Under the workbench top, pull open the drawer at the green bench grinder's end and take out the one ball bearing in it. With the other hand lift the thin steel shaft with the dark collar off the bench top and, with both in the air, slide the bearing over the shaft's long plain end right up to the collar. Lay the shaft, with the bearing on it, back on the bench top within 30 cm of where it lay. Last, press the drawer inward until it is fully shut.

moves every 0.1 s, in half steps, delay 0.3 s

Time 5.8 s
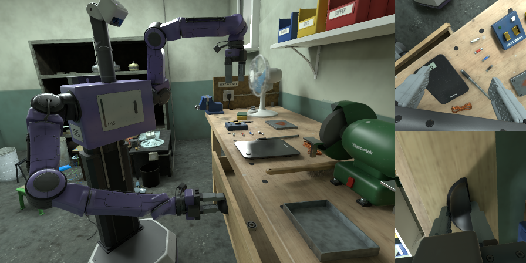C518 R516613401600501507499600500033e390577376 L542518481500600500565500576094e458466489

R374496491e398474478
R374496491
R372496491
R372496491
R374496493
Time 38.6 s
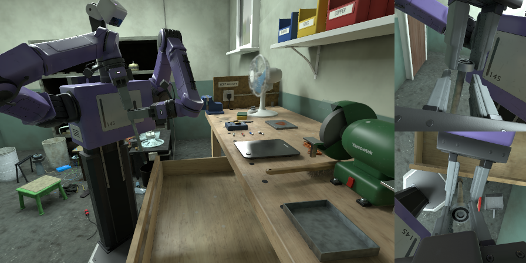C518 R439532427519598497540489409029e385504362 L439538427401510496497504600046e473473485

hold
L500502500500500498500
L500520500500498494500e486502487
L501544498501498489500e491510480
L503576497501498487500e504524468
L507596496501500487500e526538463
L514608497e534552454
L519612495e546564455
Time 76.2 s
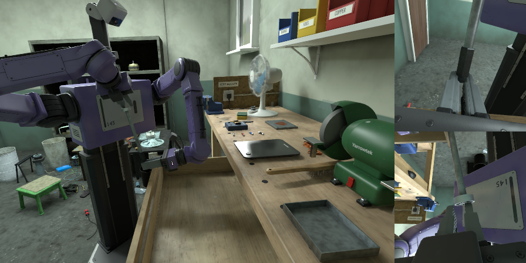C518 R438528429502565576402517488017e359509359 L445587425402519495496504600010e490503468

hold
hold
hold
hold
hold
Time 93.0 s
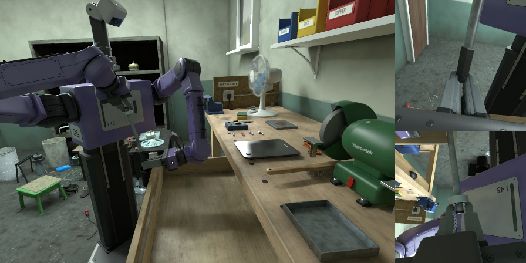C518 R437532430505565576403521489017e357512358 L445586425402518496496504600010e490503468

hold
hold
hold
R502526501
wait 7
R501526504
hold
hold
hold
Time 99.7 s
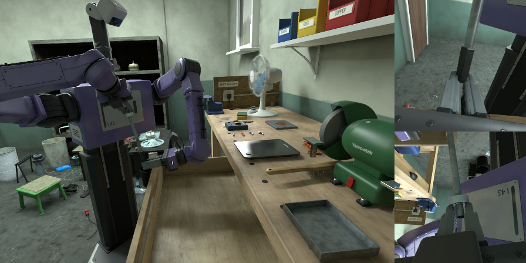C518 R437534430505565576403521489017e357512358 L445587425402518496496504600010e490503468

hold
hold
hold
hold
hold
hold
hold
hold
hold
hold
R503526503
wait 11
R502526501
hold
hold
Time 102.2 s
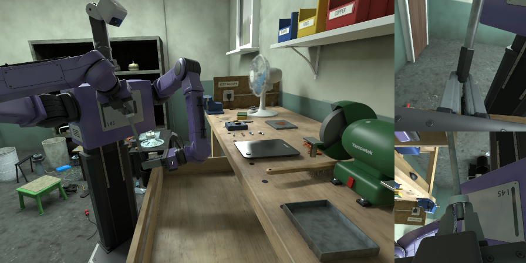C518 R437535429505565576403521489017e357512358 L445587425402518496496504600010e490503468

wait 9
R501526504
hold
hold
hold
R502524501
hold
hold
hold
hold
hold
R500526502
hold
hold
R503524503
R503524503
hold
hold
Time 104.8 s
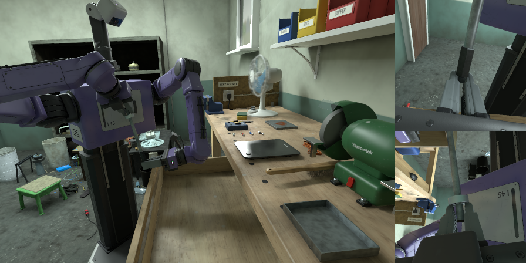C518 R437535429505565576403521489017e357513358 L445587425402519496496504600010e490503468

hold
hold
hold
R502526501
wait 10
R501526504
hold
hold
hold
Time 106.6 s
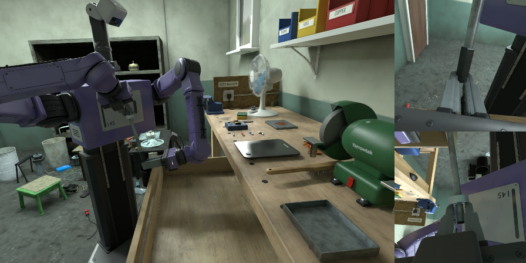C518 R438536429505565576403521489017e357513358 L445587425402518496496504600010e490503468

R502524501
hold
R502526501
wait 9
R502526501
hold
hold
hold
hold
hold
hold
hold
R503526503
hold
hold
hold
hold
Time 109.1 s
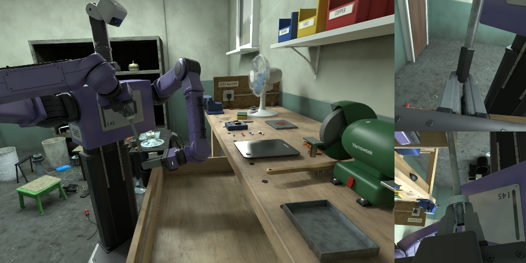C518 R438536429505565576403521489017e357513358 L445587425402518496496504600010e490503468

R500526502
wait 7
R503526503
hold
hold
hold
hold
R500526502
hold
hold
hold
hold
R502526501
hold
hold
hold
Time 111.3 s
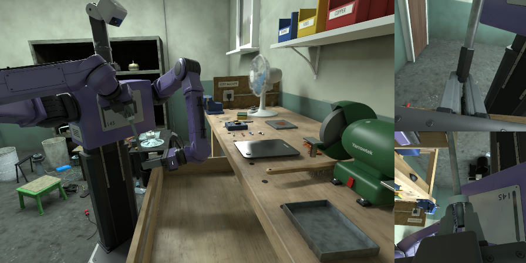C518 R438537429505565576403521489017e358513358 L445587426402518496496504600010e490503468

hold
hold
hold
hold
hold
R503526503
hold
hold
R500526502
R500526502
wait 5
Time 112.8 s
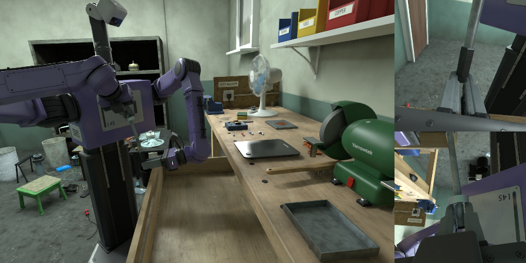C518 R438538429505565576403521489017e358513358 L445587426402518496496504600010e490503468

R502526501
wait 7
R501526504
hold
hold
hold
hold
R502526501
hold
hold
hold
hold
hold
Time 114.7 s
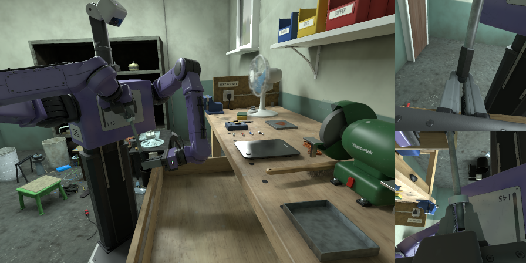C518 R438538429505565576403521489017e358513358 L445587426402519496496504600010e490503468

hold
hold
hold
hold
R502526501
hold
hold
hold
hold
hold
hold
R503526503
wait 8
R500526502
hold
hold
hold
hold
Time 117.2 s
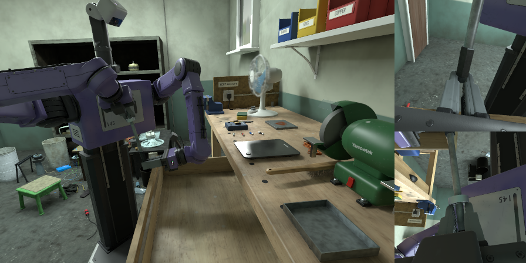C518 R438539429505565576403521489017e358513358 L445587425402519496496504600010e490503468

hold
hold
R502526501
hold
hold
hold
hold
hold
R503526503
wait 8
R502526501
hold
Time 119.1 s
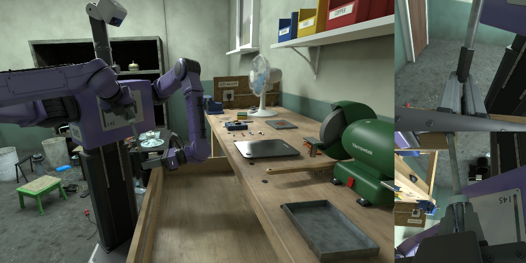C518 R438539429505565576403521489017e358513358 L445587425402519496496504600010e490503468

hold
hold
hold
hold
hold
hold
hold
hold
R503526503
hold
hold
hold
hold
hold
hold
R502526501
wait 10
R502526501
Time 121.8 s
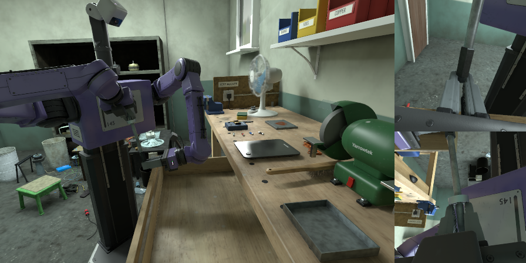C518 R439540429505565576403521488017e358514357 L445587425402518496496504600010e490503468

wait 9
R501526504
hold
hold
R502526501
hold
hold
hold
hold
hold
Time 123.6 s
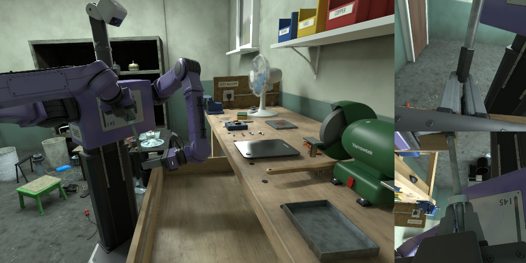C518 R439541429505565576403521489017e358514357 L445587425402518496496504600010e490503468

hold
hold
hold
R502526501
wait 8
R502526501
hold
hold
hold
hold
hold
hold
R501526504
hold
hold
R502526501
hold
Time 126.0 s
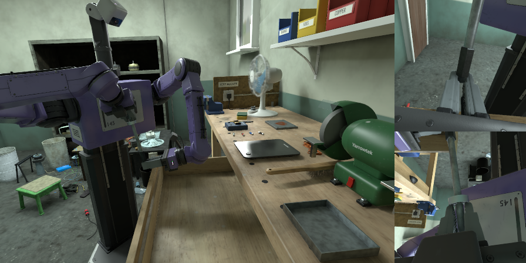C518 R439541429505565576403521488017e358514357 L445587425402518496496504600010e490503468

hold
hold
hold
hold
hold
R502526501
hold
hold
hold
hold
hold
hold
R502526501
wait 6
R502526501
hold
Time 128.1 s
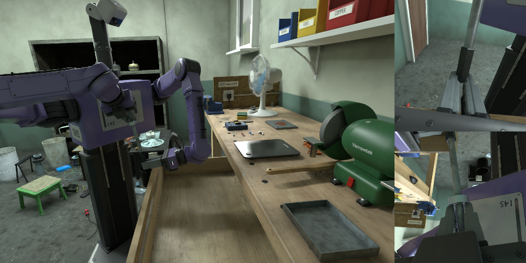C518 R439542429505565576403521488017e358514357 L445587426402518496496504600010e490503468

hold
hold
hold
hold
hold
R500526502
hold
hold
R503526503
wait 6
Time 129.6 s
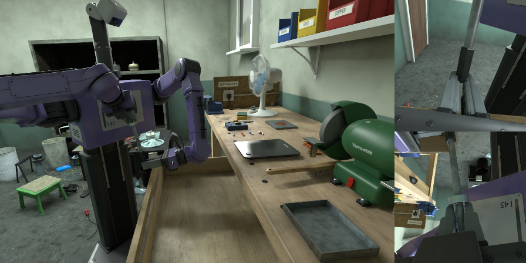C518 R439542429505565576403521488017e358514357 L445587425402518496496504600010e490503468

R502526501
hold
hold
hold
hold
hold
hold
hold
R502526501
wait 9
R502526501
hold
hold
hold
hold
hold
R501526504
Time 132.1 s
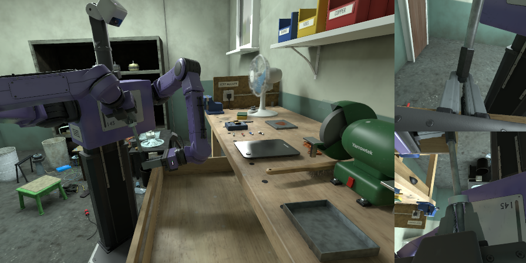C518 R439543429505565576403521488017e358514357 L445587426402518496496504600010e490503468

hold
hold
hold
hold
hold
R502526501
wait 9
R503526503
Re505508497
hold
hold
hold
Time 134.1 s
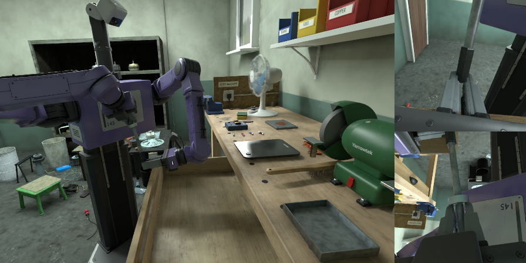C518 R439544429505565576403521488017e358514357 L445587426402519496496504600010e490503468

hold
hold
hold
R502526501
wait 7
R502526501
hold
hold
hold
hold
hold
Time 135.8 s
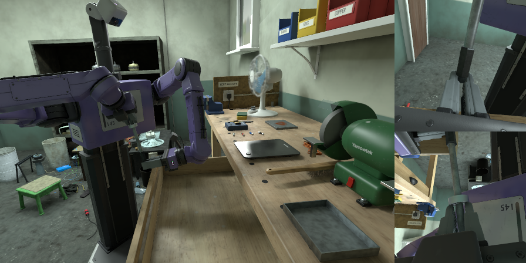C518 R439544429505565576403521488017e359515357 L445587426402518496496504600010e490503468

hold
hold
R502526501
hold
hold
hold
hold
hold
hold
hold
R503526503
hold
hold
hold
hold
hold
hold
R502526501
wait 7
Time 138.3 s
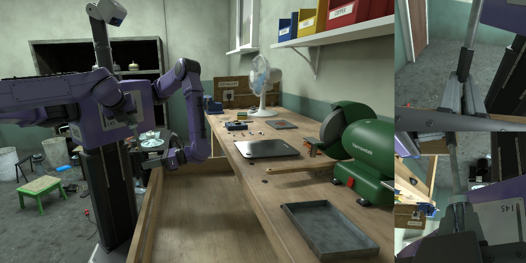C518 R440545429505565576403521488017e359515357 L445587426402518496496504600010e490503468

hold
R502526501
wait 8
R500526502
hold
hold
hold
hold
R503526503
hold
hold
hold
hold
hold
hold
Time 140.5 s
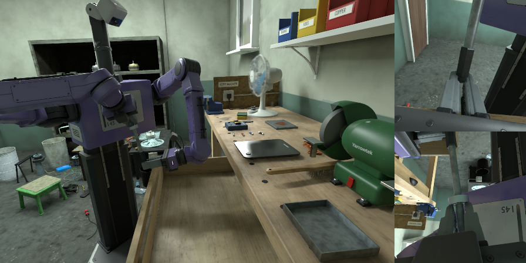C518 R440546429505565576403521489017e359516357 L445587426402518496496504600010e490503468

hold
R502526501
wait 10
R502526501
hold
hold
hold
hold
hold
hold
hold
hold
hold
R503526503
hold
hold
hold
hold
hold
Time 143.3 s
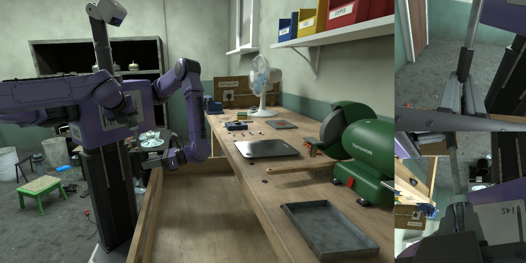C518 R440546429505565576403521488017e359516357 L445587426402518496496504600010e490503468

hold
hold
R500526502
hold
hold
hold
hold
hold
R502526501
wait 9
R502526501
hold
hold
hold
hold
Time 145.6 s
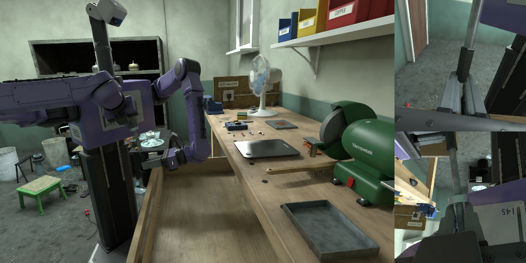C518 R440547429505565576403521488017e359516357 L445587426402518496496504600010e490503468

hold
hold
hold
hold
hold
R503526503
hold
hold
hold
hold
hold
hold
hold
R502526501
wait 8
R502526501
hold
hold
hold
hold
hold
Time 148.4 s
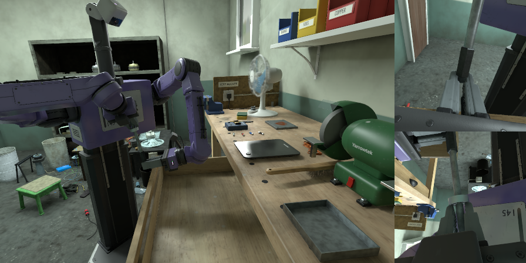C518 R440548429505565576403521488017e359516357 L445587426402518496496504600010e490503468

hold
hold
hold
R503526503
hold
hold
hold
hold
hold
R502526501
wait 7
R500526502
hold
hold
hold
R503526503
hold
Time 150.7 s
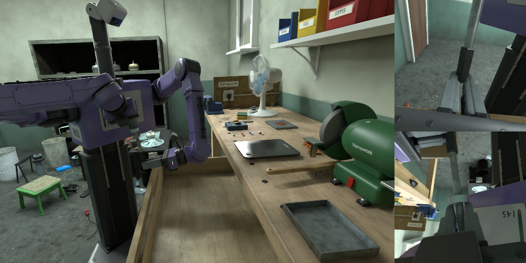C518 R440548429505565576403521488017e359516357 L445587425402519496496504600010e490503468

hold
hold
hold
hold
hold
R502526501
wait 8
R503526503
hold
hold
R502526501
hold
hold
hold
hold
hold
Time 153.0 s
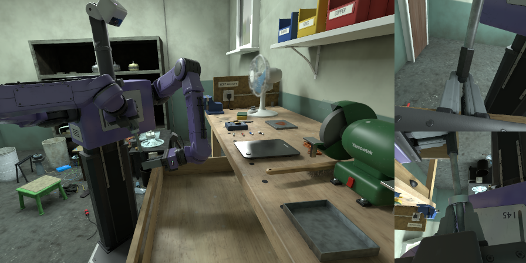C518 R441549429505565576403521488017e360516357 L445587426402518496496504600010e490503468

hold
R500526502
hold
hold
R503526503
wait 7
R502526501
hold
hold
hold
hold
hold
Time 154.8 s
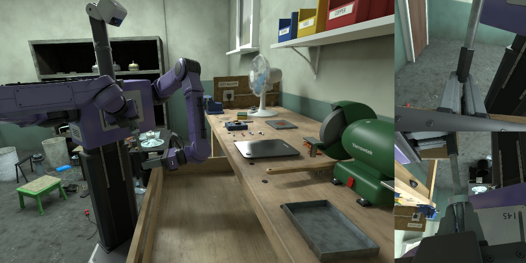C518 R441550429505565576403521488017e360517357 L445587425402518496496504600010e490503468

hold
hold
hold
R502526501
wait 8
R500526502
hold
hold
hold
R503526503
hold
hold
hold
hold
hold
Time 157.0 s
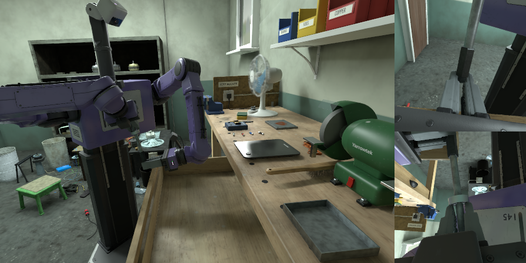C518 R441550429505565576403521488017e360517357 L445587426402518496496504600010e490503468

hold
R502526501
hold
hold
hold
hold
hold
hold
hold
R502526501
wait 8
R502526501
hold
hold
hold
hold
hold
